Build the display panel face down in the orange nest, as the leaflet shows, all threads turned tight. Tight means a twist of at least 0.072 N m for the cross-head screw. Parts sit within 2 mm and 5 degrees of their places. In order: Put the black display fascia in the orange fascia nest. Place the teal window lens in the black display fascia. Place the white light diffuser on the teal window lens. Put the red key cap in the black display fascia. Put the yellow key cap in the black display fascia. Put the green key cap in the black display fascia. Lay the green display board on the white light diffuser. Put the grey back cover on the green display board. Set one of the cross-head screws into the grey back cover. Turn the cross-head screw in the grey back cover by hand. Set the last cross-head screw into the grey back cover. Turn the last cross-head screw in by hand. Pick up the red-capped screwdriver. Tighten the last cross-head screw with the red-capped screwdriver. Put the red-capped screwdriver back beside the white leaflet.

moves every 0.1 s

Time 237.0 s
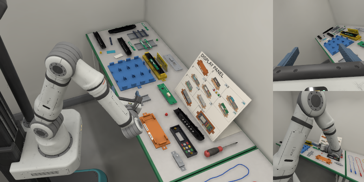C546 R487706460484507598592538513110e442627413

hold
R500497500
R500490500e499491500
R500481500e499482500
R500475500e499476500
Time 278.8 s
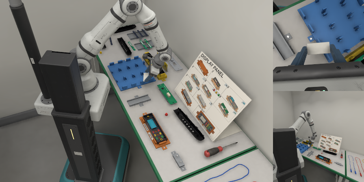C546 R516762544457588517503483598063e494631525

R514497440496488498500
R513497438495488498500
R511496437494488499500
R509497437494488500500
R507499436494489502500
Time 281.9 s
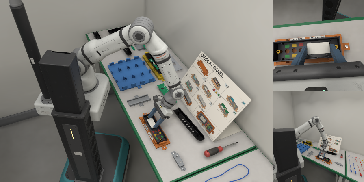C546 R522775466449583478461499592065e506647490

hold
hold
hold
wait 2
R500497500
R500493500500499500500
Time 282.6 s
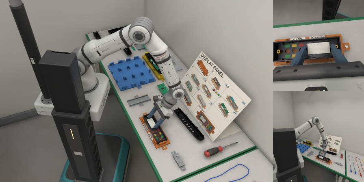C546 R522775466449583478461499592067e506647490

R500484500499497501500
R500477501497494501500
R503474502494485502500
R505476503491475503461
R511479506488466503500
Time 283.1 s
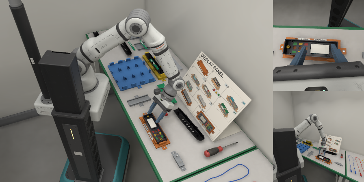C546 R523765467453579462442505582064e502640497

R516482510487462503500
R520488515487460503500
R523495520488460504500
R523504526490460505500
R522512532491460506500
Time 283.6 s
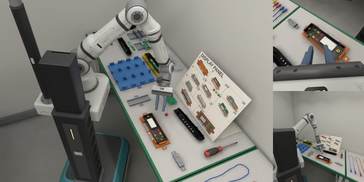C546 R533760475489565425404511524028e501637516

R520517537493461507500
R518518540494463507500
R513515533496471505500
R508511524498480504500
R504505512499490502500
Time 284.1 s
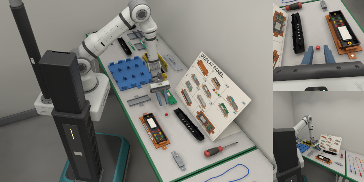C546 R541768492526559423405501468028e504643531

hold
hold
hold
hold
R501502496
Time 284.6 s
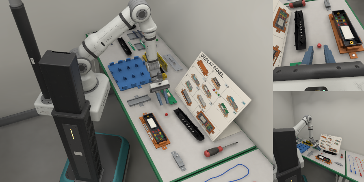C546 R541768493528559424406500465028e504644532

R503505492
R505509485
R506512481
R507514480
R506514483
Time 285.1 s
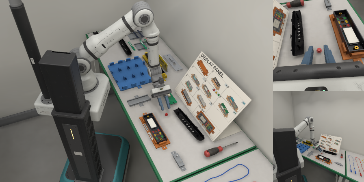C546 R544773486528559424406500465028e508648526

R504512489
R501511495
R501508499
R501505500
R500502500
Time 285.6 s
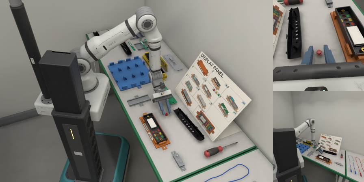C546 R545778483528559424406500465028e512652524

hold
hold
R500500500500500500472
hold
hold
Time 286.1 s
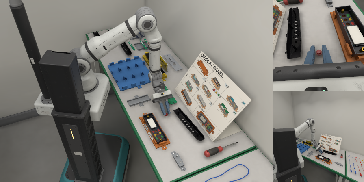C546 R545778483528559424406500465014e512653524

hold
hold
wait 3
R500497500
R500494499
R499486497
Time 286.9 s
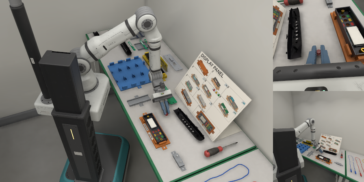C546 R545777483528559424406500465011e511652524

R497480492500501499500
R494475481
R489475469499502498500
R484480459499503498500
R478487455500503499500
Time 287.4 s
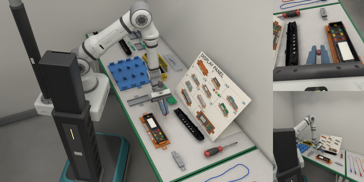C546 R541766472528558423405502468011e505642515

R474497455500503500500
R472506458500503501500
R476512469500503502500
R482514479500502502500
R490512490
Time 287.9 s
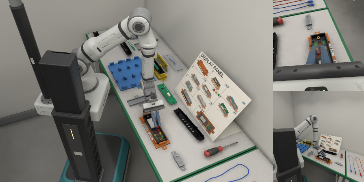C546 R529769453523559422404501472011e505642500

R496509496
hold
R500501501501500500500
hold
R500500500
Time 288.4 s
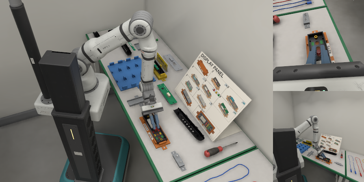C546 R528771452523559423404501472011e506644499

hold
R500501500
R500503500499500501500
R501505499
R501507499
R500507499
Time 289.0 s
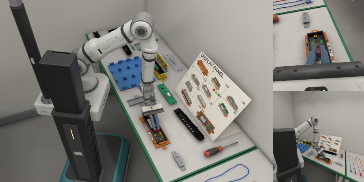C546 R528773452522559422404500472011e508646498

R500507500
R500506500
R500504500
hold
R500500500500500500510
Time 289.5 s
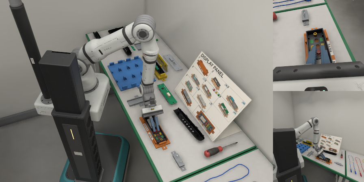C546 R528776452522559422404500472011e509649498

R500500501500500500506
hold
hold
hold
hold
R500497500
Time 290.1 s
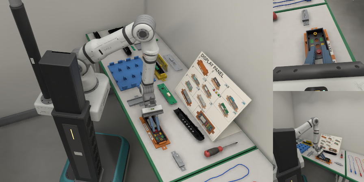C546 R528776452522559422404500472017e509649498

R500492500
R499484501500501500500
R498476503500503499500
R495473509501508497500
R491474515501513495511
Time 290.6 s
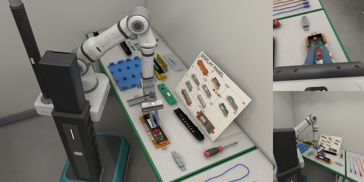C546 R526766454518559421402503479017e504641501

R487478522501517494500
R485481527502519493500
R484484531503520492500
R482486533504520492500
R481488536505520493500
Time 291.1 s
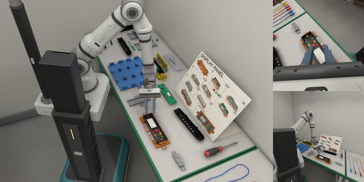C546 R518757469500561421402516513028e496632513

R480490539506520493500
R480491542506520494500
R479492544507520494500
R478493547508520494500
R478493550509520494500
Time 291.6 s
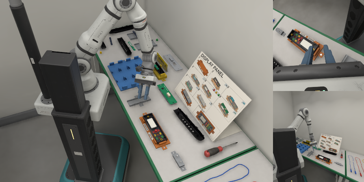C546 R507753492482571432415523547028e487625523

R478494553510519495500
R478494555510519496500
R477494557511519497500
R477494559512519497500
R476494561512519498500
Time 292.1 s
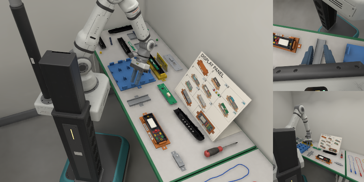C546 R496750520468583455437517576028e476619529

R475496561512519500500
R472501561511519503500
R470507559510519506500
R468511558508518508500
R468512557507518509500
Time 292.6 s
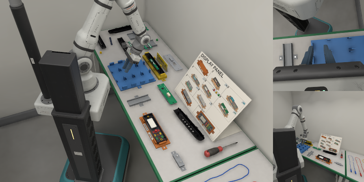C546 R481752550452586481463500593028e472619537

R467512557506518509500
R468511557505519510500
R469510556505519510500
R470509555504519510500
R470509554503519509500
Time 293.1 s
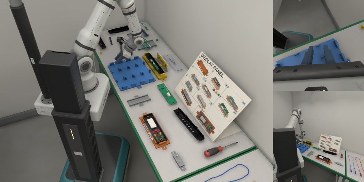C546 R464757579436577505496490599028e474625550

R471509553502519509500
R473509552502519509500
R475509550502519509500
R476509549501519508500
R477510547500520508500
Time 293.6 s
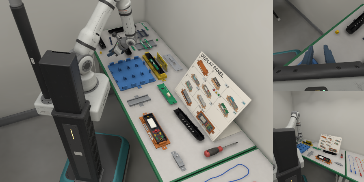C546 R451761605431567528529490595028e473633564

R478512546499520508500
R480513544499520508500
R482513541499519507500
R484513535499517506500
R488511526499514505500
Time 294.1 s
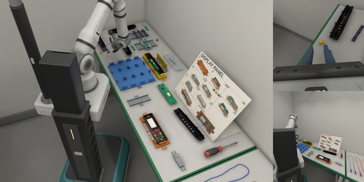C546 R441767625436560548559498581028e468641576

R493508517499510503500
R497504508
hold
hold
hold
R497503502500500501500
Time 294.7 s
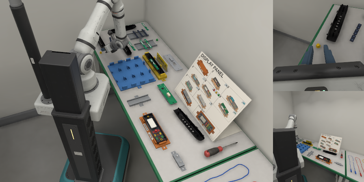C546 R440769628438559552564499577028e466643580

R493505505
R488509509
R484512512
R483514512
R486514510
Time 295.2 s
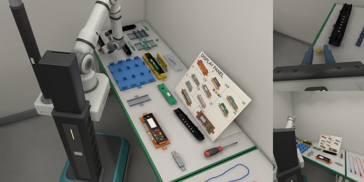C546 R433775634438559551564500577028e463648585

R492512506
R496510502
R499507501
R500505500
hold
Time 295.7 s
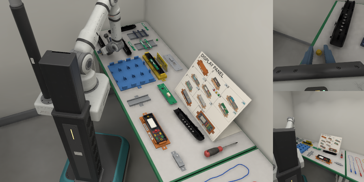C546 R432779635438559551564500577028e462653589

hold
hold
R500500500500500500472
hold
hold
hold
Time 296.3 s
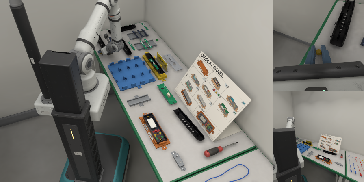C546 R432779635438559552564500577012e462653589

hold
hold
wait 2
R500496500
R501492499
R502484495500498499500
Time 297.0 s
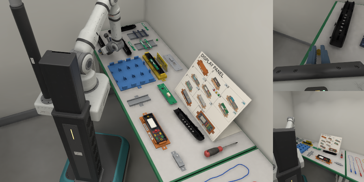C546 R432777635438559552564500577011e462652588

R505478489500495499500
R511476478501490497500
R517479466502484495500
R523483457502481494500
R525486451501479493500
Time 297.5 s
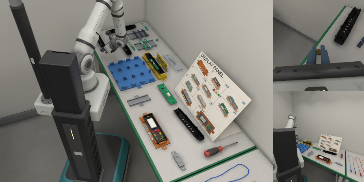C546 R438767622432562540547494588011e466641577

R527488447501478493500
R528489444500478492500
R530491441499478492500
R531493440499478492500
R530498438497479493500
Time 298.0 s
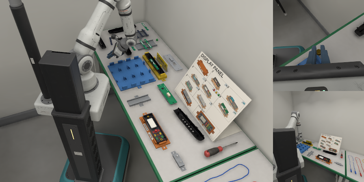C546 R453762594431571515511489599011e474632562

R530501437496479494500
R530503437495479495500
R530504436495479496500
R530504436494480496500
R531503435494480496500
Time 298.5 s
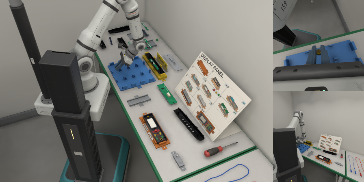C546 R468763562437576487476497597011e481630551

R532501435494480496500
R532500435494479497500
R532498436494479497500
R532497437494479497500
R533496438493480498500
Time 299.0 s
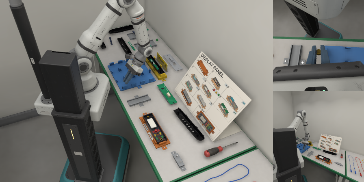C546 R485762529450577460444507583011e487629539

R533495438493480498500
R533494440493479499500
R532493441493479499500
R532492443493479499500
R533492444493479499500
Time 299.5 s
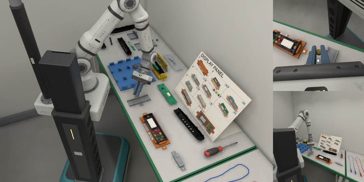C546 R501759499470572438420516557011e490629528

R532492445493479500500
R531494445493479502500
R530499445493477504500
R530505445493476505500
R528510447493475507500
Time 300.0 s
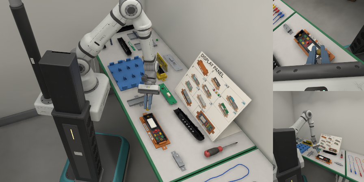C546 R517758471493564423404516522011e495631514

R527514450494475508500
R524517455495474508500
R521519460496475508500
R516521469497479507500
R512522479499484505500
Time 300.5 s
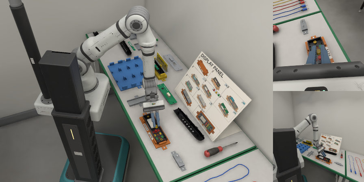C546 R528766450518559421402502480011e503640498

R506518489500491502500
R502511496500496501500
R500505499
R500502500
hold
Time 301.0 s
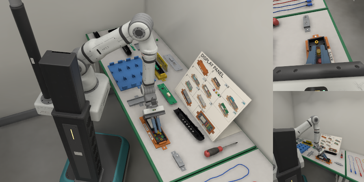C546 R530772447523559423404500472011e506645494

hold
R500501501
R500503500499500500500
R500506500
R501507500
R501508500
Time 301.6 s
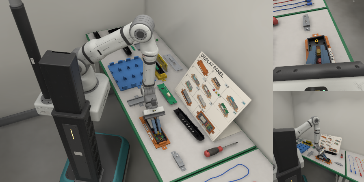C546 R530774447523558422404500472011e508647494

R500507500
R499506500
hold
R500502500
R500501500500500500510
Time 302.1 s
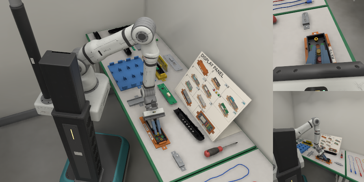C546 R530776447523558422404500472011e509649494

R500500500500500500506
hold
hold
hold
hold
R500497501
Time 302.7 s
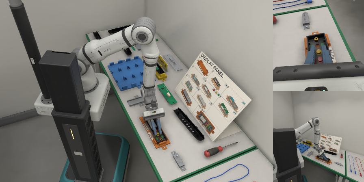C546 R530776447523558422404500472017e509649494

R500493501
R503484503500499500500
R507476508500497500500
R516473519500494499500
R525474531501490499511
